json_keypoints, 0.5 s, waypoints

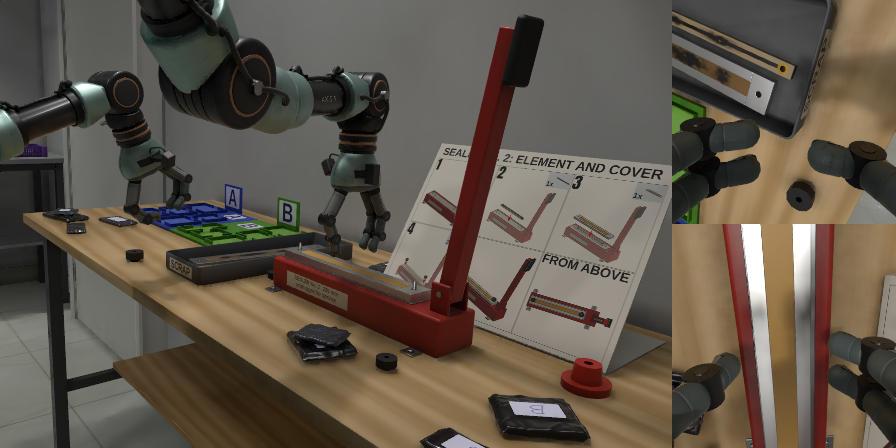R 611 -117 109, 0 0 -100, 99 -17 0, 54, tips 0 -36 145, 12 35 147, -12 35 147. L 501 229 117, 41 -1 -91, -91 -1 -41, 26, tips 0 22 130, 12 -21 130, -12 -21 131. Base. Camera -123 -678 324, 76 62 -19, 64 -77 4
{"right": {"points": [610.5, -117.1, 229.0, 574.5, -110.3, 108.9, 647.5, -122.8, 109.1], "thumb": [0.0, -36.1, 145.5], "index": [11.5, 35.1, 146.5], "middle": [-11.5, 35.0, 146.5]}, "left": {"points": [451.8, 230.4, 226.3, 479.8, 229.1, 107.4, 521.6, 229.5, 126.0], "thumb": [0.0, 22.0, 129.8], "index": [11.5, -21.2, 130.2], "middle": [-11.5, -20.7, 130.8]}, "base": [0.0, 0.0, 0.000]}

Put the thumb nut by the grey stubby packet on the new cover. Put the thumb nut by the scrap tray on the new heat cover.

{"right": {"points": [515.7, -205.1, 257.7, 513.7, -190.2, 132.8, 585.7, -201.3, 153.2], "thumb": [0.0, -36.7, 145.5], "index": [11.5, 35.4, 146.6], "middle": [-11.5, 35.3, 146.6]}, "left": {"points": [451.5, 229.7, 226.3, 479.6, 228.5, 107.4, 521.6, 228.9, 126.1], "thumb": [0.0, 21.4, 129.0], "index": [11.5, -21.3, 130.1], "middle": [-11.5, -20.9, 131.0]}}
